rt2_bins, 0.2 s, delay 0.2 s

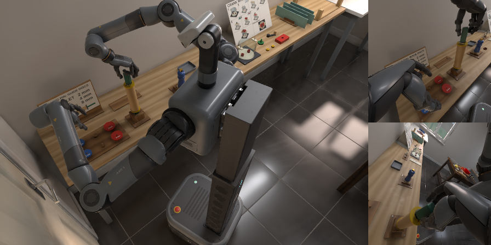R 515 -55 1138, 0 1 -100, -67 -75 -1, 43, tips 17 17 123, 26 77 125, 6 76 125, -13 40 66. L 519 246 1098, -30 -31 -90, -81 58 7, 46, tips 17 -3 123, 27 -89 125, 6 -44 75, -13 -40 66. Base. Camera -250 593 1974, 35 -51 -78, -84 -54 -2

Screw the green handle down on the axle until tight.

0 129 127 128 126 127 207 139 128 128 128 128 128 128 128 128 128 128 128 128 128 128 128 128 128 128 131 128 128 128 128 128 128 128 128 128 128 128 128 128 128 128
